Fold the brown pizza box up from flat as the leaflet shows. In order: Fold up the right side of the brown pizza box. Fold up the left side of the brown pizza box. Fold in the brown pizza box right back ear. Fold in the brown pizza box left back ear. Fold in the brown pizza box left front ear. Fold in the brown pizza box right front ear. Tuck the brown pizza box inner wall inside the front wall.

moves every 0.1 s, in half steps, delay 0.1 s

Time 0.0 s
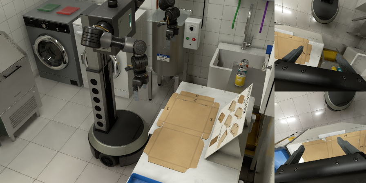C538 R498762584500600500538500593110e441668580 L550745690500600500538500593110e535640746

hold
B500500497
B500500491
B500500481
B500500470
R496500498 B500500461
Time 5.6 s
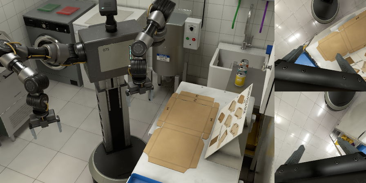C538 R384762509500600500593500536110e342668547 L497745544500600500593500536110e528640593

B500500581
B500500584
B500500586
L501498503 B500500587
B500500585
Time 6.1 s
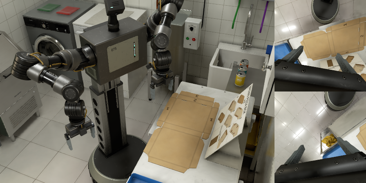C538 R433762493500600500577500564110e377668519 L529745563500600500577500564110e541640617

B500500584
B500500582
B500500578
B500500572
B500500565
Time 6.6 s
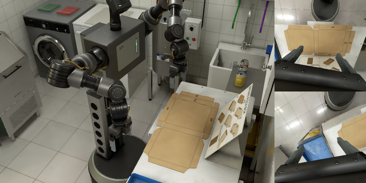C538 R479762494500600500555500583110e419668503 L551745588500600500555500583110e547640644

B500500559
B500500552
R497500501 L498500499 B500500542
R496500500 B500500533
B500500524
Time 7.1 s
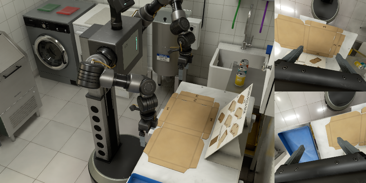C538 R506762501500600500540500592110e449668498 L560745606500600500540500592110e546640662

B500500514
R496500498 L497500496
hold
hold
hold
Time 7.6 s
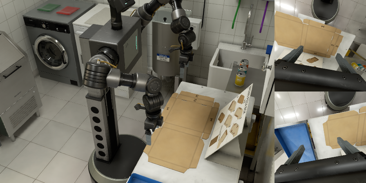C538 R512762503500600500536500593110e455668498 L562745611500600500536500593110e546640666

hold
hold
R500502500 L500502500
R500512500e500512500 L500512500e500512500
R500530500e500530500 L500530500e500530500
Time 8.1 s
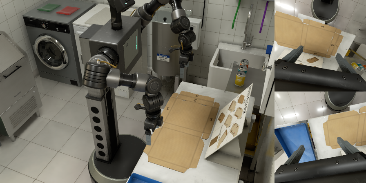C538 R512762503500600500536500593110e455669498 L562745611500600500536500593110e546640666

R500546500e500546500 L500548500e500546500
R500558500e501554498 L500558500e504554497
R500558500e503554499 L500558500e504554497
R499554502e501552498 L499554502e503552499
R499548502e500548500 L499548502e500548500
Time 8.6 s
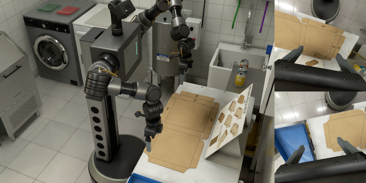C538 R512774503500600500536500593110e455679498 L562757611500600500536500593110e546651666

R499544502e500546500 L499544502e499544502
R500540500e499544502 L500540500e499544502
R500530500e496538503 L500530500e495538504
hold
hold
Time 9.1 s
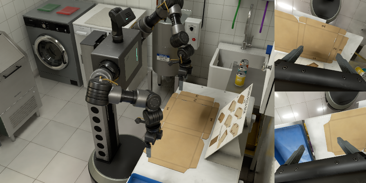C538 R512784503500600500536500593110e455690498 L562766611500600500536500593110e546662666

L499498502
hold
hold
hold
hold
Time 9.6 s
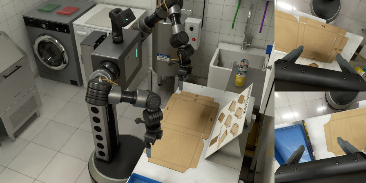C538 R512784503500600500536500593110e455690498 L562767611500600500536500593110e546662666

R498498499
R495498497500498500500
R491496495501496498500
R488494493501492498500
R484492492501492498500e475498500
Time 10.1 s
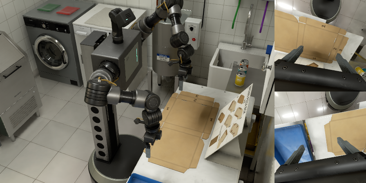C538 R511784502500600501535499594110e454691498 L562767611500600500536500593110e546662666

R481492490501490498500e472496501
R479492489502488496500e466498500
R476492490501484494500e458502498
R473494490503482495500e456504497
R471494491503482495500e454508498
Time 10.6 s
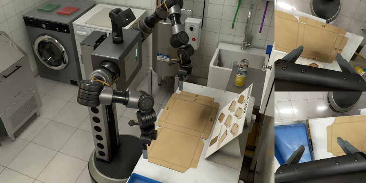C538 R506782500503600502525497597110e446691498 L562767611500600500536500593110e546662666

R469496490504480493500e451510499
R469498495504476493500e446516499
R469500499505474491500e449522498
R471504503506470489500e447526497 L500500500
R472506506507468488500e447530497
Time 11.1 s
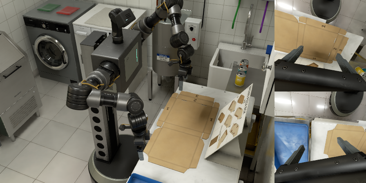C538 R498781498509599507505493600110e434694497 L562767611500600500536500593110e546663666

R476510512507464488500e449534498
R479512518507462486500e452542497
R485516524507458483500e454548496
R491516529508454481500e460552495
R499520536507452479500e467556494
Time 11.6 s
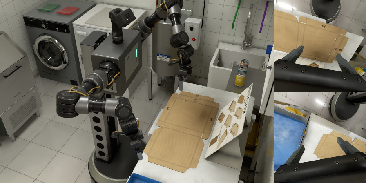C538 R493784502518597517472489595110e421703497 L562767611500600500536500593110e546662666

R505520541508448477500e474560493
R513518548505444473500e483562493
R519516553503440472500e489566490
R526514559502438470500e503566490
R531512562502434470500e515566485
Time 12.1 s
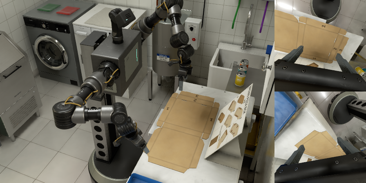C538 R496788513527591532430496572110e416718495 L562767611500600500536500593110e546662666

R535506566500432466500e522560484
R539502568499430463500
R542496570496428461500
R541494572494426460500e550542486 Le500500500
R540488573490424459500e557534487
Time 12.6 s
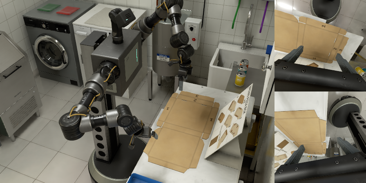C538 R505789529529583548405521521110e421732492 L562767611500600500536500593110e546662666

R538482570488422458500e562518485
R535480571487420459500e569510489
R531478566485422460500e574502489
R528476562483422459500e571490494
R523476555482424461500e572480493
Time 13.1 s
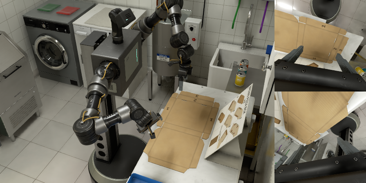C538 R513785546522580556424550458110e437737489 L562767611500600500536500593110e546663666

R517474550481424463500e571474499
R513474543478424464500e570464501
R510474537478426465500e564454502
R506476531477428467500e558444506
R501476523476430472500e553440507
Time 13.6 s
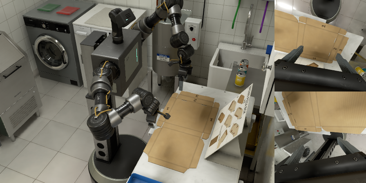C538 R517779556512584553482554418110e454730489 L562767611500600500536500593110e546662666

R499478515476432474500e549436515
R496478507475436478500e542434515
R495478502475438480500e535428519
R495478497475442482500e528428519
R493478492476446485500e522428523
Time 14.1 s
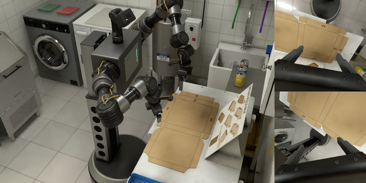C538 R517774559504592539539534415110e465714492 L562767611500600500536500593110e546663666

R493478487477450488500e516430525
R492480485476454490500e512432524
R491480482478458491500e507436526
R490480481479460493500e502440526
R490480481480466496500e500444525
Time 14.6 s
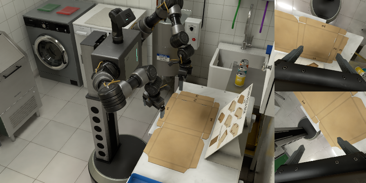C538 R515769555501598521573514433110e469698497 L562767611500600500536500593110e546662666

R491480482481470497500e499448524
R492480480483474498500e495452522
R491482482485476499500e493460521
R493484483487478500500e494464520
R494486486489482499500e493470517
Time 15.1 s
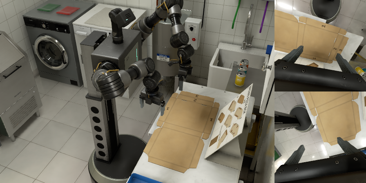C538 R513764551500600507587503451110e468686503 L562767611500600500536500593110e546662666

R495488488491488500500e495474513
R496492491493490501500e497482510
R497494494496492500500e495486509
hold
R498498499498500499500
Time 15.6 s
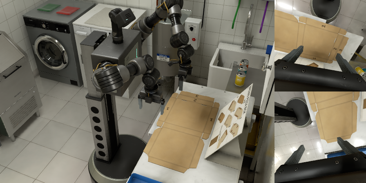C538 R512762548500600501592500460110e467680506 L562767611500600500536500593110e546662666

hold
hold
hold
R509512516 L504504500500482500500
R518524534500500500494 L508510497500460500500
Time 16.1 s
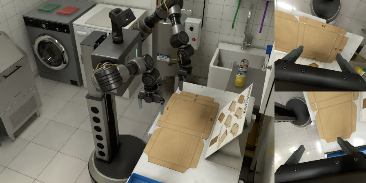C538 R511762548500600500591500459110e466679506 L562767611500600500536500593110e546662666

R527536551 L515518497500434500500
R531540557500500500484 L520524497500418500500e546538502
R532544560 L522528496500402500500
R531544562500500500491 L523530494500394500500
R530542563 L524532492500388500500
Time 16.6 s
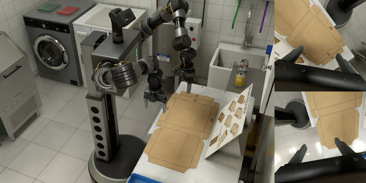C538 R518771560500600500591500460087e482680512 L566772610500600500473500596110e554669666

R527540564501500498491e580508549 L523532494500388500500
R526540566498498495500 L523530494500386500500
R524538565497500489491 L522530496501386498500
R524536567496500486500 L522530496501388498500
R521536568494500486495 L523532494499388497500
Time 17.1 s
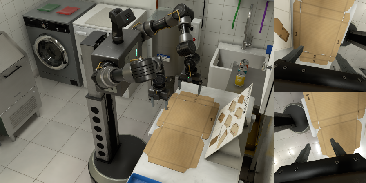C538 R525781576504600498591495460067e502682525 L571779608500600500406500534110e563680665

R518534568494498486500 L523532492498388499500e527544496
R517532570496500486500 L522532493500388500500e523544494
R516532572496500486500 L523532494500386500500e522544493
R514536571495500488500 L521532495500386500500
R512538567493500487500e556518616 L521532495500388500500
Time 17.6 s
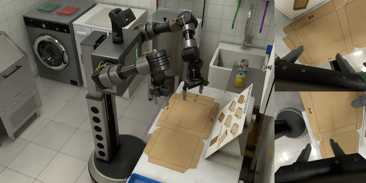C538 R529789593515599493590483461062e520684546 L577787607500600500417500444110e569691664

R514544564494500486500e550524615 L521532495500388500500
R512548558494498486500e545534612 L521532495501388498500
R512552554496498486500e540544605 L519534494501386498500
R511552547497500489500 L518534491500388500500
R510546537497500492500 L519534494500386500500
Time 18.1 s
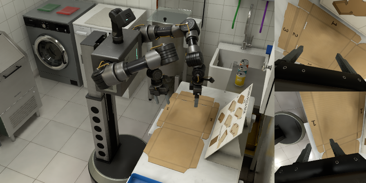C538 R532801607526596489588472462062e532691573 L582795605500600500497500400110e574703663

R507530522 L521534495500386500500e508540493
L518534496501390498500e503530490
L514532494501396498500e504532493
L512532495500406500500e504530493
L514530496500430500500e501522494
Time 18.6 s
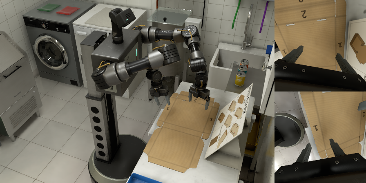C538 R533806611528595488587469462062e536698582 L586803604500600500577500436110e576713661

L513530498500456500500e499518493
L507520499500480500500e500514496
L503508499e500502500
Le500500500
hold
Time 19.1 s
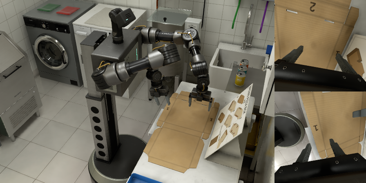C538 R534806611528595488587469462062e536697582 L588808604499600500592501460110e576717660

hold
hold
R505516503 L498522499
R510532503 L496542498
R512546504 L496556498
R514552503e518562500 L499552497
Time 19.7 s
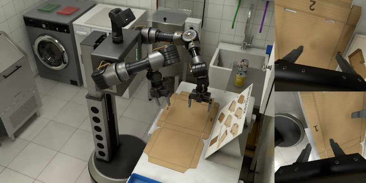C538 R534809611528595488587469463062e537700582 L588812604499600500591501460110e576720659

R509548505e519570490 L500542500
R505542503 L497532501
R505530498 L500522500
R506526497 L500522500
R509524496 L500524500
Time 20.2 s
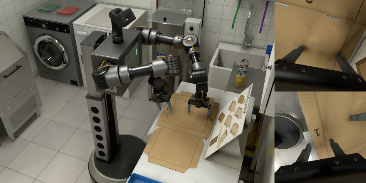C538 R537819612528595488587469462062e541714581 L588822603499600500591501459110e576727658

R509522496 L500528500500500500500
hold
R505508498 L499530502
hold
hold
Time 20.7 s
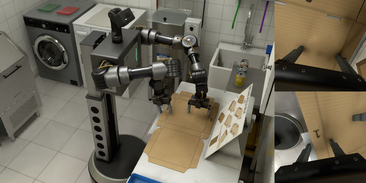C538 R538823611529595488587469462062e541718580 L588822603500600500591500460110e576727658

R504500497
hold
hold
R508500497
hold
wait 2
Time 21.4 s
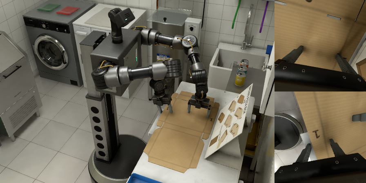C538 R538823611529595488587469462062e541718579 L588822603500600500591500460110e576728658

R514500494 L499528502
R521496491 L499526502
R521492491
R514486494
R514482494
R515480492
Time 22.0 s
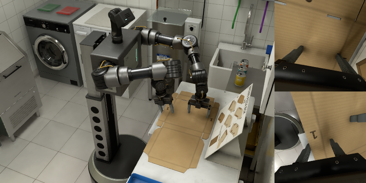C538 R540822611528595488588470462064e541717576 L588822603500600500591500460110e576728658

R518478491
R521474491
R526470489
R532470487 L499526502
R538474484
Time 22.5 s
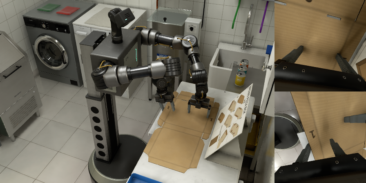C538 R542816610528595488588470463064e540712574 L588822603500600500592500460110e576728658

R543478482
R543488482
R541496483
R541504483
R541510483
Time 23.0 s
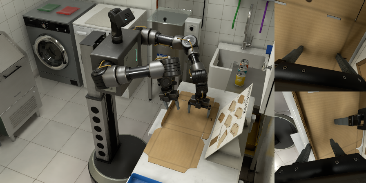C538 R549812607527595488588470463063e538708568 L588822603500600500592500460110e576728658

R535514485
R530516486
R523514490
R517510493
R505500498501502503500
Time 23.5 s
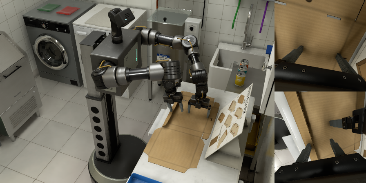C538 R554814604527595488588470463063e538711564 L588822603500600500592500460110e576728658

R496496503504500509492
R485494508507500517500
R473502513510500523478 L499522502
R456520520511502526500 L499502502
R445536523513502527485e504532488 L501480503500500500460
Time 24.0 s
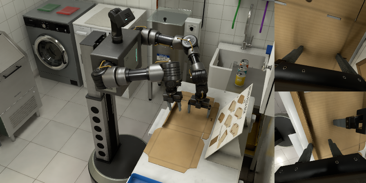C538 R550813606517598492590481461046e537710561 L588822603500600500592500460110e576728658

R456538520510500523500 L515466506496500503460
R477524510509500518482 L534462509492500503460
R494512503 L552474514488500505460
R500506500503500504484 L570488517486500504460
L587500528486500506460e518504539
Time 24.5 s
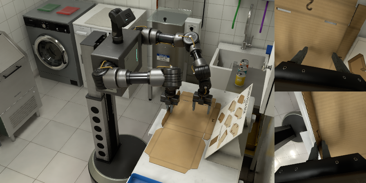C538 R542819609500600500592500460013e538716558 L593816605498600496591500460074e579724663

L590510536486500506460e518510539
L576514524486500506460
L554520501486500506464
L531526489489500503500
L516526491494500503500
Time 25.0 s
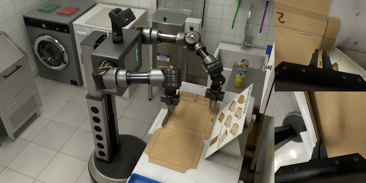C538 R543819609500600500592500460002e537716558 L611818610493598484591500459007e582727669

L507526495497500501500
L503526499
hold
hold
hold
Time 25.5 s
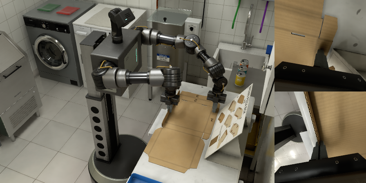C538 R543819609501600500592499460002e538716558 L614822609492598481591499460000e581732667

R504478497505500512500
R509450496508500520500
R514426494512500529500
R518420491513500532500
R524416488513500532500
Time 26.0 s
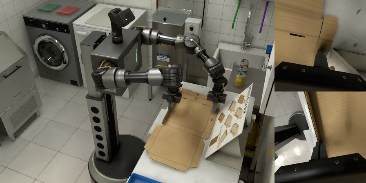C538 R543811609490599505591511461002e536712554 L614822609492598481592500460000e581732667

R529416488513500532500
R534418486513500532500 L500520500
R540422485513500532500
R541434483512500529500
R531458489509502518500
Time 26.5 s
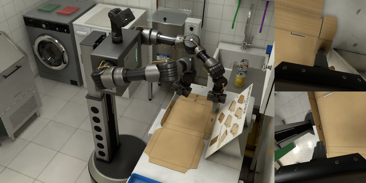C538 R550791606464592515584539464000e533703554 L614822609492598481592499460000e581732667

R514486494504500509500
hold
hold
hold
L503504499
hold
